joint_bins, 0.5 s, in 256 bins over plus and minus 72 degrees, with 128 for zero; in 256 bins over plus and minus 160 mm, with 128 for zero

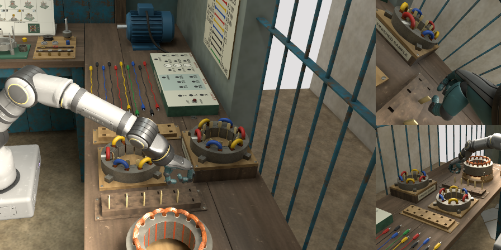R joints 29 34 2 76 24 40 -42, 590 -205 891, 0 0 -100, 100 1 0, 5, tips 14 26 90, 15 53 91, 5 36 62. Torso joints 429. Base. Camera 373 -1055 1637, 22 82 -53, 97 -21 7

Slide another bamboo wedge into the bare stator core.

128 128 128 129 128 127 128 17 128 128 128 128 128 128 128 128 128 128 128 128 128
